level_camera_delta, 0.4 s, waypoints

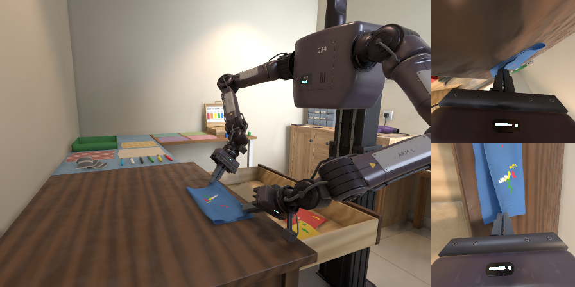R -9 302 884, -50 72 -49, -69 -67 -29, 2. L 93 305 652, -61 47 64, -76 -56 -32, 2. Base. Camera 451, 0 17 99, 100 0 0

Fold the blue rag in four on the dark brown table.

R497494500500500500511 L497496498500500500516 B500500500
